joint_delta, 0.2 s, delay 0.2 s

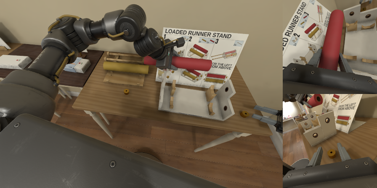R joints 33 69 -38 79 -50 51 -147, 516 -426 51, 34 89 -29, 93 -36 0, 48. L joints 89 25 -76 112 -62 -27 -106, 583 0 187, 53 -56 -64, -81 -11 -57, 52. Torso joints 645. Base. Camera 120 23 525, 56 18 -81, 31 -95 0

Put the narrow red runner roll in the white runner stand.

R499500500500501500500500 L500357449461506376539494 B500500500
